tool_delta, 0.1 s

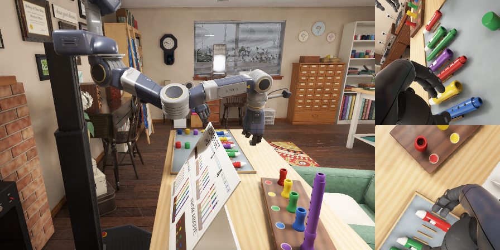R 265 300 878, 3 64 77, -4 77 -63, 54, tips 15 12 124, 24 81 126, 6 81 125, -10 40 66, -21 39 60. L 99 381 1337, 36 93 2, -23 6 97, 29, tips 15 -25 124, 24 -69 125, 6 -69 125, -10 -40 66, -21 -39 60. Base. Camera 496, 0 29 96, 100 1 0

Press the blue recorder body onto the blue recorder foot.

R500500500500500500501t500500500i500500500m500500500r500500499l500500500 L498493534508494518501t500501501i500500500m500500500r500500501l500500500 B500500500
